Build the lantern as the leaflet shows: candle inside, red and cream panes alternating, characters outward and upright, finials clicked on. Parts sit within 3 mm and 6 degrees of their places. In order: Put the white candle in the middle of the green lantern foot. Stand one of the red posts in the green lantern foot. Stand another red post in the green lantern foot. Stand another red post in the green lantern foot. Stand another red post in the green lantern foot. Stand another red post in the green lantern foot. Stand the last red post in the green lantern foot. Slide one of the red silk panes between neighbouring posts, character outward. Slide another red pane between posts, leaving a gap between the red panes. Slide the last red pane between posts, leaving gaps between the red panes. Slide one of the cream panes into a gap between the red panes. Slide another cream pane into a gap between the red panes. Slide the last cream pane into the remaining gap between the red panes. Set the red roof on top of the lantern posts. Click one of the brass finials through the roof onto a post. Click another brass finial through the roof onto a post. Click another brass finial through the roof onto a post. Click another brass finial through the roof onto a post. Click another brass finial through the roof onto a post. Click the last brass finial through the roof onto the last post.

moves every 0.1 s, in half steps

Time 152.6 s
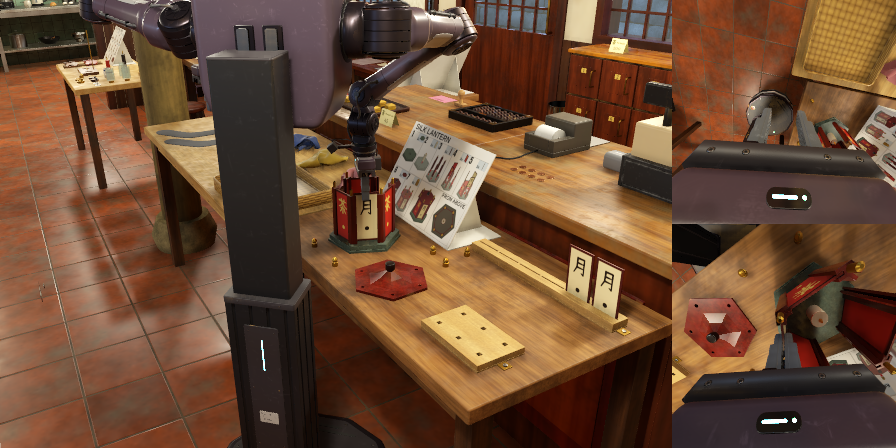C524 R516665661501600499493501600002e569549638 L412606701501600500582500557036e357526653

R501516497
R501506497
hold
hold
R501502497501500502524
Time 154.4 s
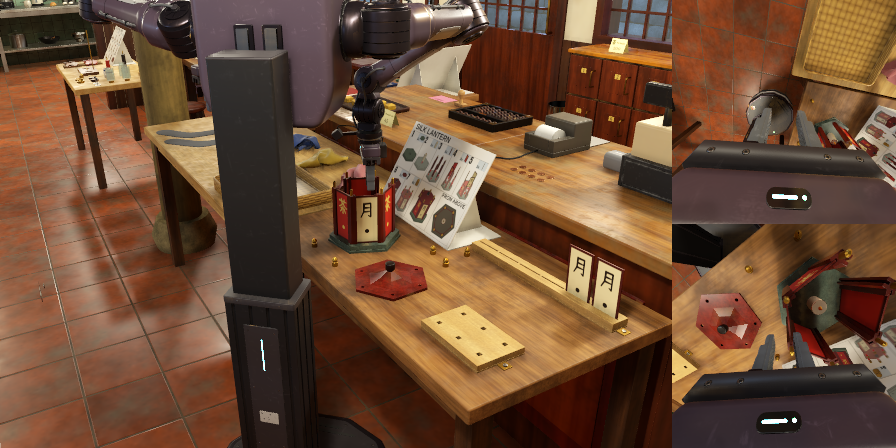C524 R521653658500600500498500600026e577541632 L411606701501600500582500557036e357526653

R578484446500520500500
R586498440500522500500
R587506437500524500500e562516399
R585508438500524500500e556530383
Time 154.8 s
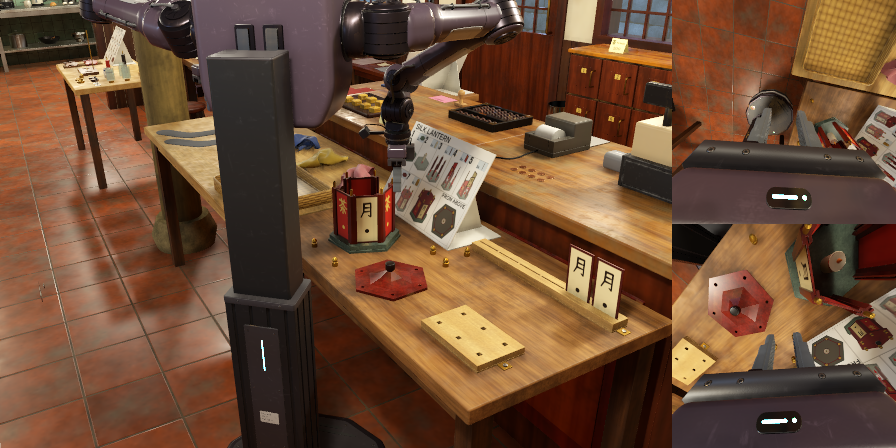C524 R537652647500600500512500599026e592541612 L412606701501600500582499557036e357526653

R590510438499522498500
R588510439500522500500
R586508440500524500500e522504382
R588508439500524500500
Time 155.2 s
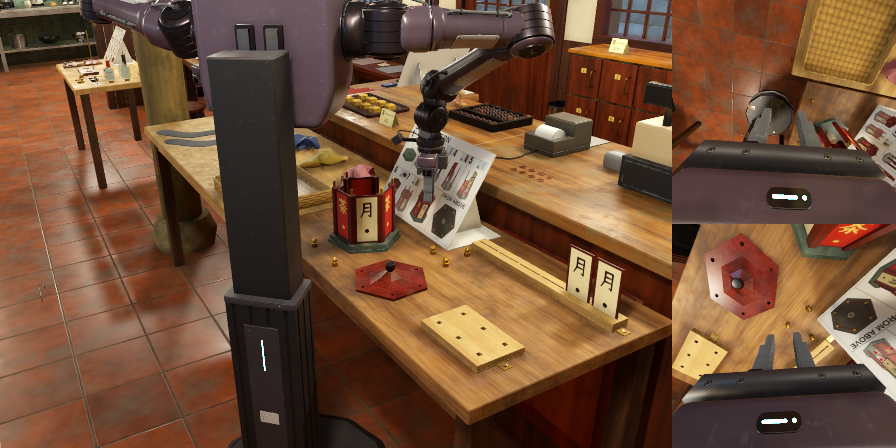C524 R559654632500600500532500595026e600544585 L412606701501600500582500557036e357526653

R588508439500524500500
R586508440500524500500
R588508439499522498500
R586508440500522500500
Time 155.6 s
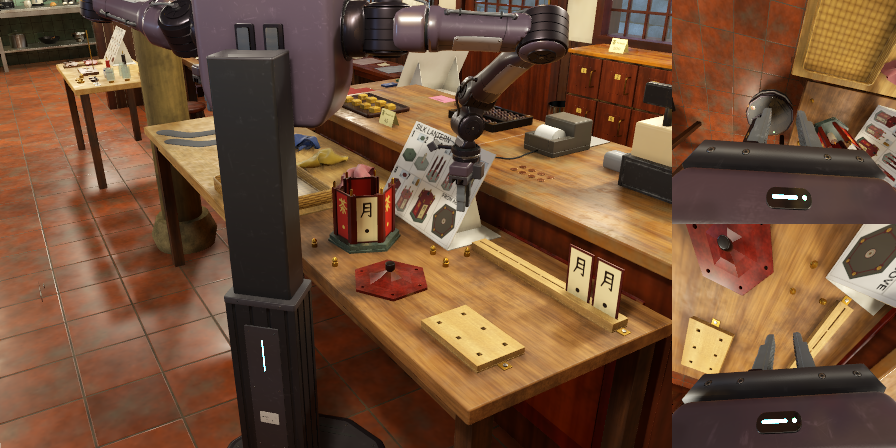C524 R579656619500600500549500587026e598542562 L412606700501600500582500557036e357525653

R586506440500524500500e482494431
R586506440500524500500e478500442
R585508438500524500500
R585508441502524499500
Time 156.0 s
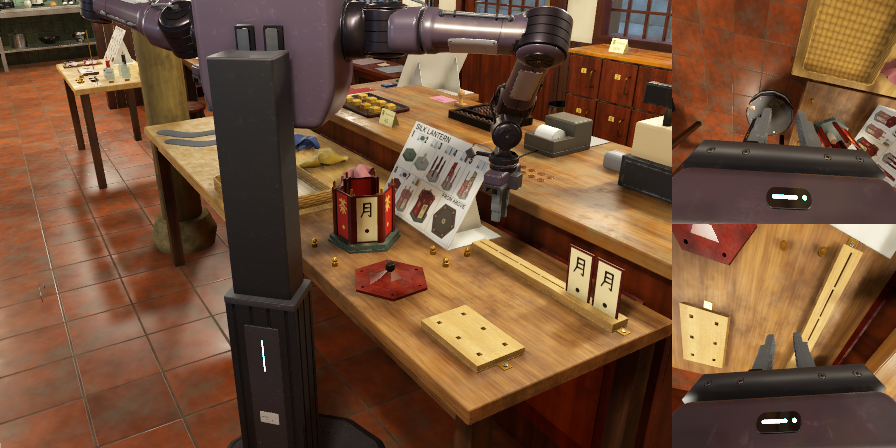C524 R599658605499600500564500577026e594541548 L412606700501600500582500557036e357526653

R586508440499522498500
R586506440499522498500
R585506441500524500500
R585508441500524500500e497504499
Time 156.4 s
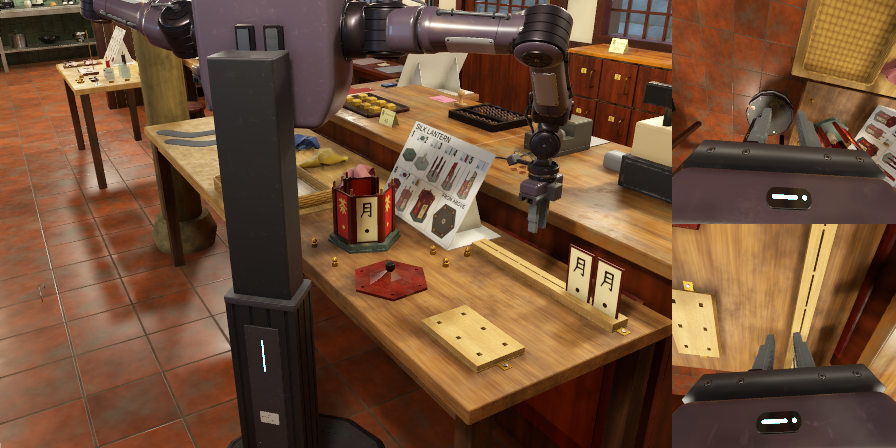C524 R618660592499600500577500564026e592540544 L412606701501600500582500557036e357526653

R581508442499522498500
R574506446499520498500
R561504457502516499500
R545502469502512499500
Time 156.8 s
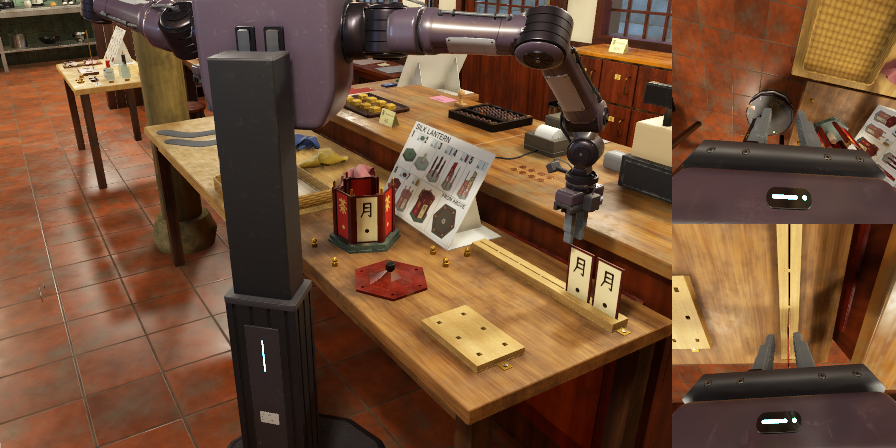C524 R635662581500600500586500552026e593541546 L412606700501600500582500557036e357526653

R527500478499508498500
hold
hold
hold
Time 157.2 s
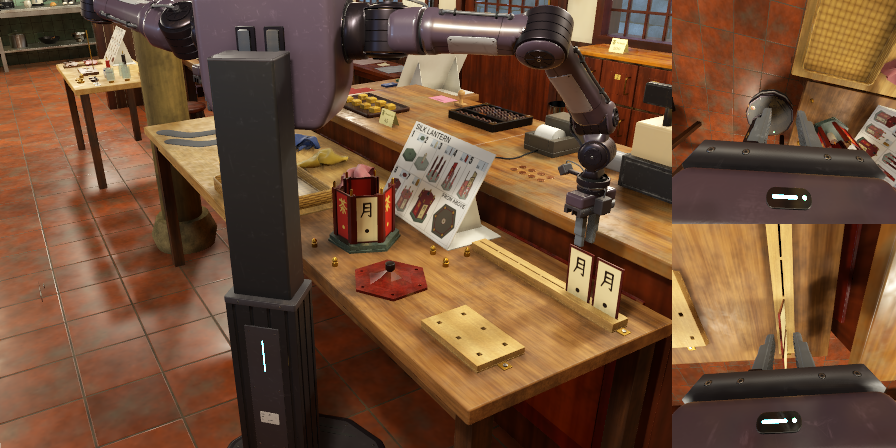C524 R639662578500600500587500549026e594541547 L412606701501600500582500557036e357526653

hold
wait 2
R496498500
hold
hold
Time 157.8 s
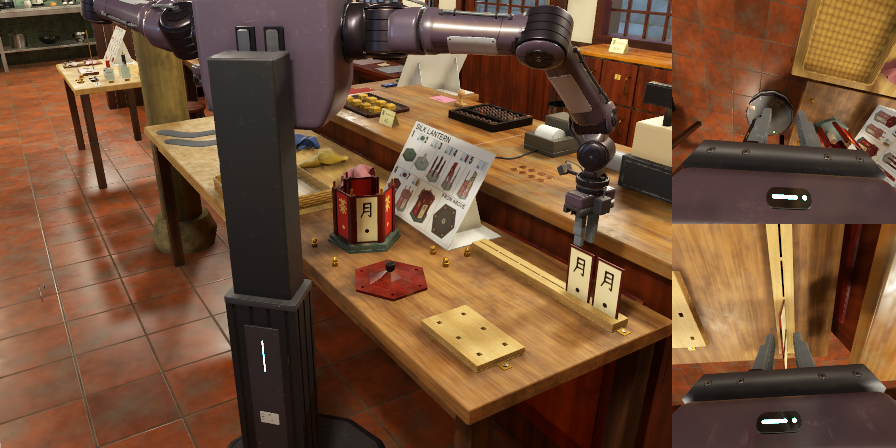C524 R639662578500600500587500549026e593541547 L412606700501600500582500557036e357526653

hold
R501516497500502500500e510498524
R503534496500504500500e515500539
R501538497500504500500e516506541
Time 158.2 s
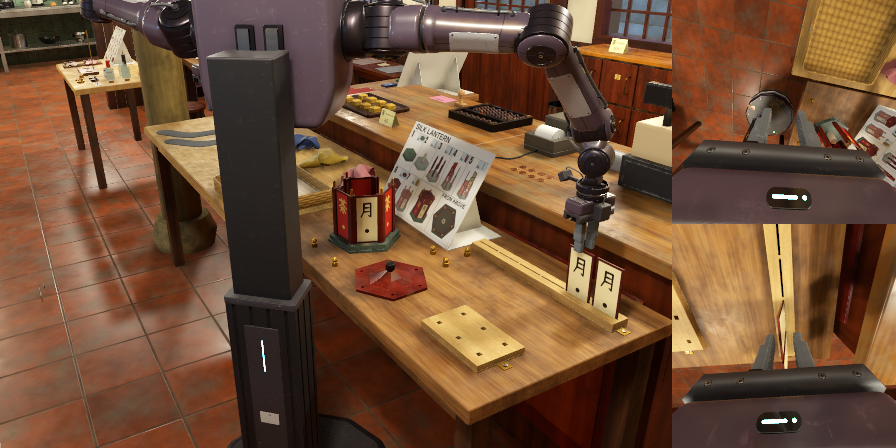C524 R639667578500600500588500547026e595541551 L412606700501600500582500557036e357525653

R499532498
R497516499
hold
hold
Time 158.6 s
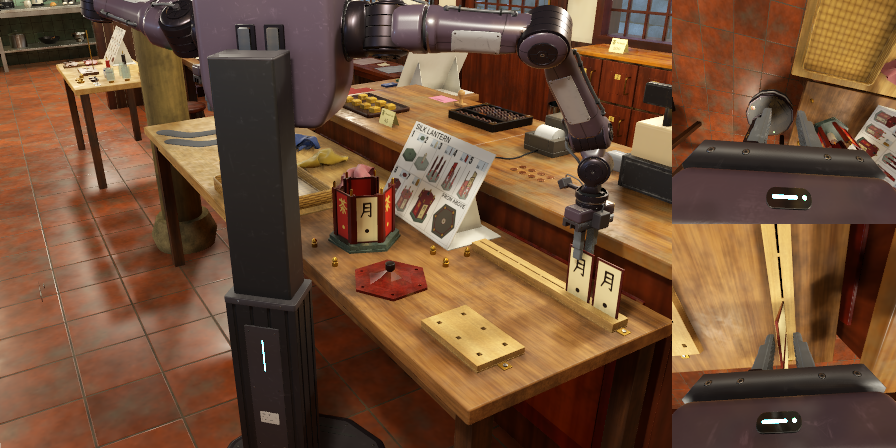C524 R639671578500600500589500546026e597542555 L412606700501600500582500557036e357525653

R497498499500500500474
hold
hold
hold
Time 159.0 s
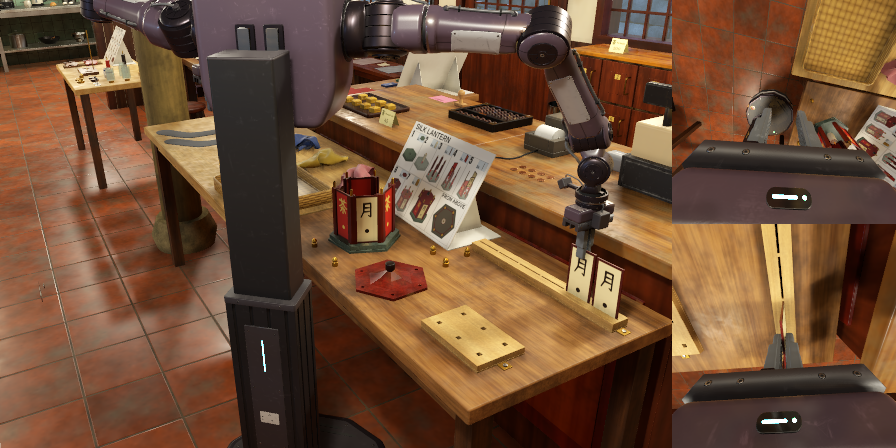C524 R639671578500600500589500546003e597542556 L412606701501600500582500557036e357525653

hold
hold
R498494496
R498482496
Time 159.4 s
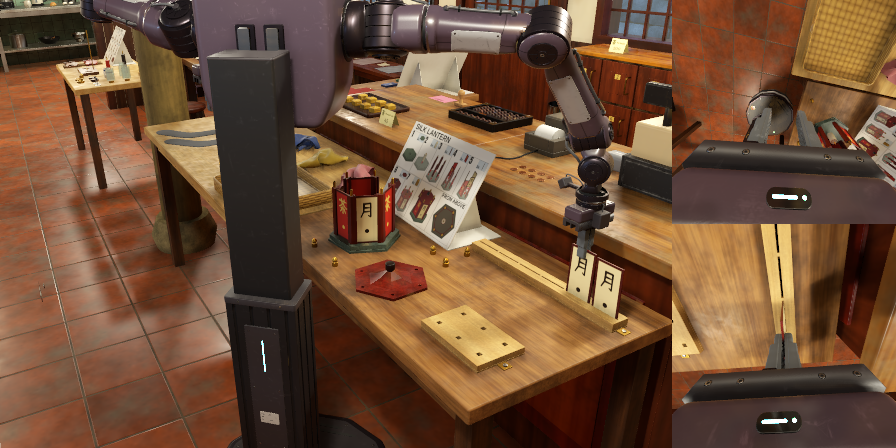C524 R639670578500600500589500546002e597542555 L412606700501600500582500557036e357525653

R497468499
R497464499
R497468499
R497480499
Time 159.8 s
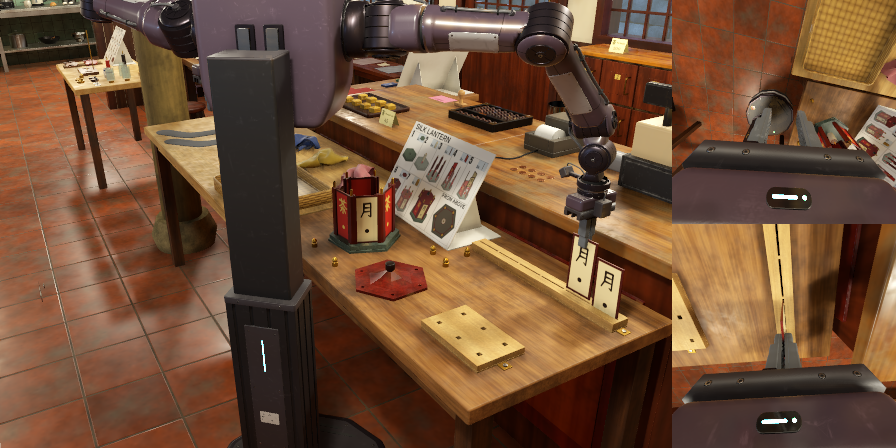C524 R639663578500600500589500546002e595540550 L412606700501600500582500557036e357525653

hold
hold
hold
R482492513502486499500
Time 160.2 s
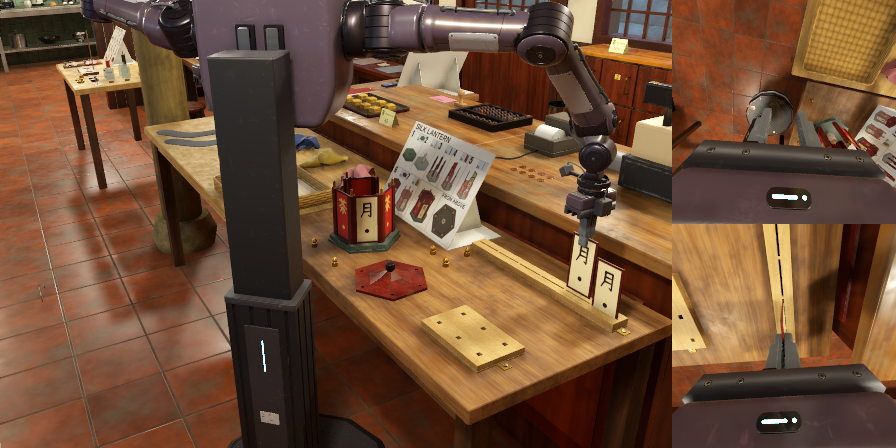C524 R639663579500600500588500548002e595540549 L412606701501600500582500557036e357525653

R468484529502474499500
R459480538500468500500
R455478540500464500500
R454478543500464500500
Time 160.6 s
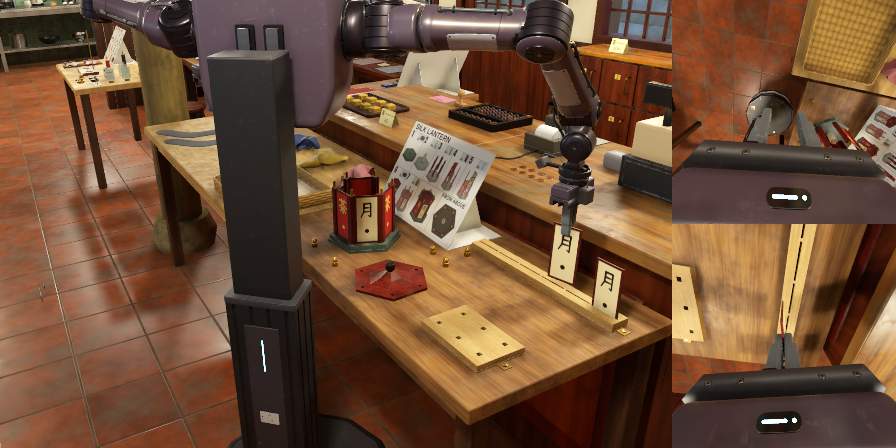C524 R630659587500600500573500569002e593538546 L412606700501600500582500557036e357525653

R457480543500464500500
R457480543500464500500
R456480542500464500500
R455480540500464500500
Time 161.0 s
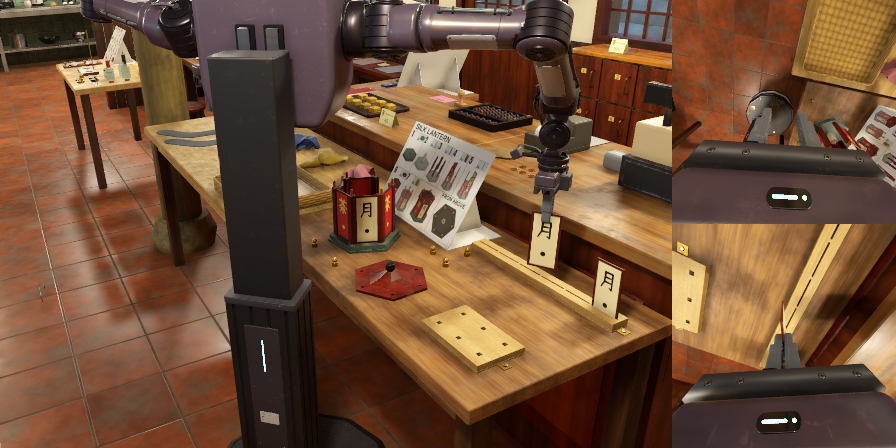C524 R622655596500600500554500584002e593538546 L412606701501600500582500557036e357525653

R456478542500464500500
R456478542500464500500
R456480542500464500500
R456480542500464500500
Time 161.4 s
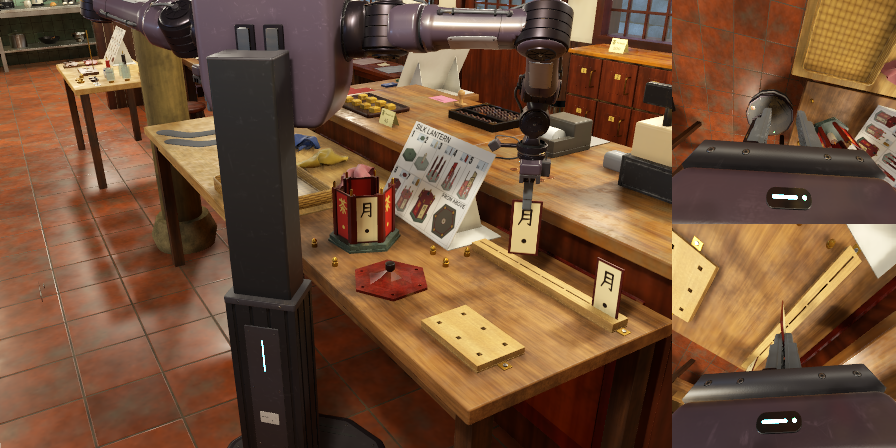C524 R611650607501600500524500597002e594538548 L412606700501600500582500557036e357525653

R456480542500464500500
R458480541500464500500
R456480542501464502500
R456478542500464500500
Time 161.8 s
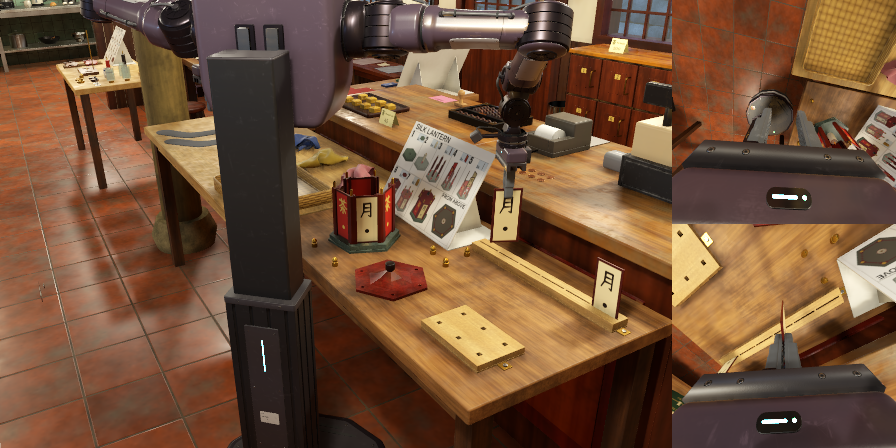C524 R602646617500600500496500600002e596539552 L412606701501600500582500557036e357525653

R456478542500464500500
R457480543500464500500
R456480542500464500500
R458480541500464500500
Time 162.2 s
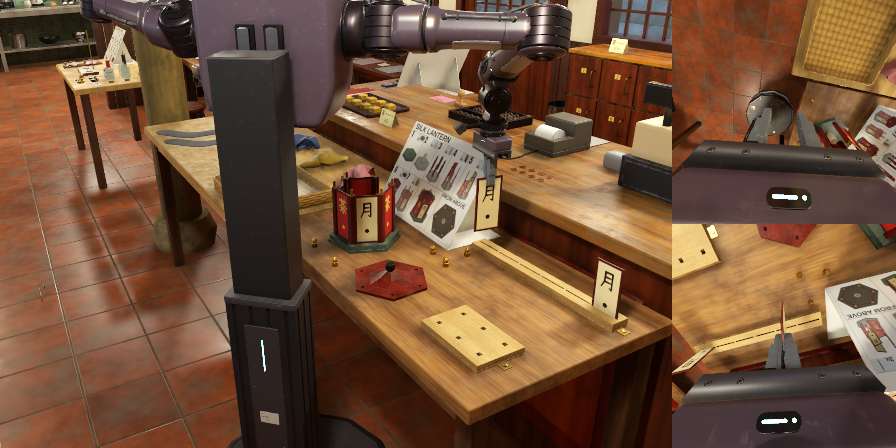C524 R592641627500600500468500595002e598540559 L412606701501600500582500557036e357525653

R456480542500464500500
R456478542500464500500
R456478542500464500500
R458480541500464500500
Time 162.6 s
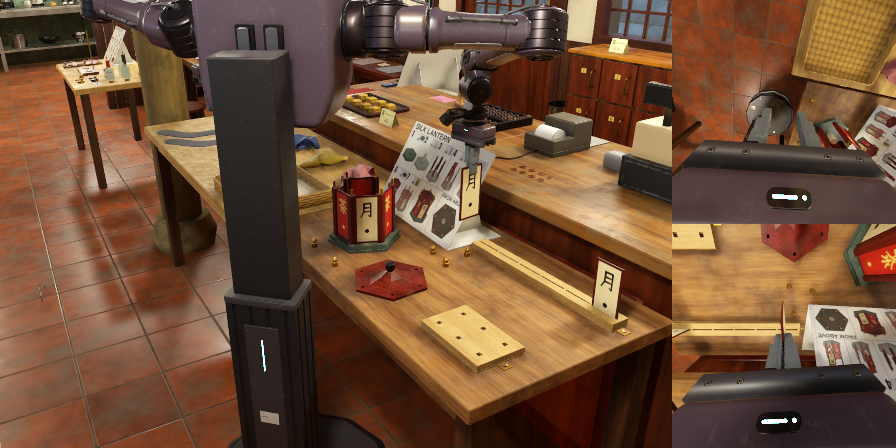C524 R583637637501600500443500582002e599542568 L412606701501600500582500557036e357526653

R458480541500464500500
R456480542500464500500
R456480542500464500500
R458480541500464500500
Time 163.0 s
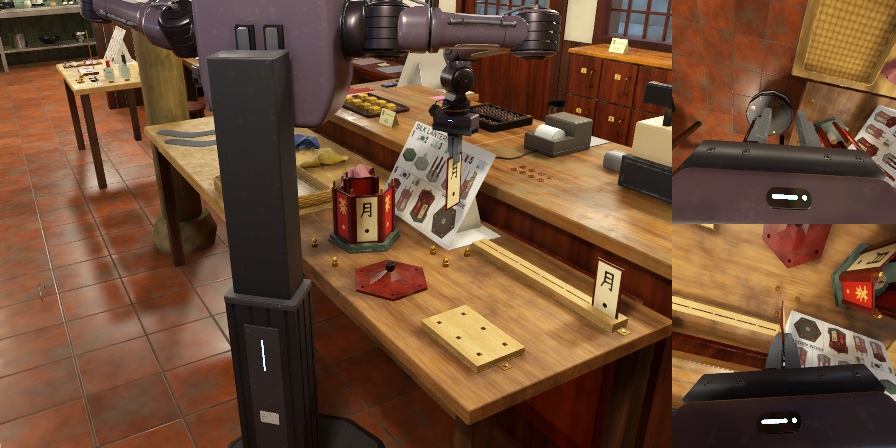C524 R573633646501600500422500563002e600544580 L412606701501600500582500557036e357526653

R458478541501464502500e496494560
R458478541501464502500e493484563
R458480541500464500500e491476567
R458480541500464500500e488472566
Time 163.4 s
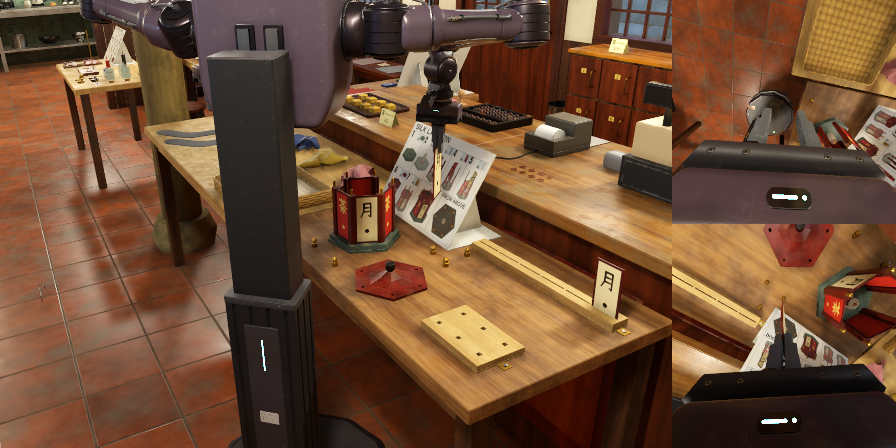C524 R564628656500600500408500538002e599541593 L412606701501600500582500557036e357526653

R456480542502464499500e481466565
R458480541502466499500e478462564
R458480541500464500500e474460564
R457478539500464500500e470462561
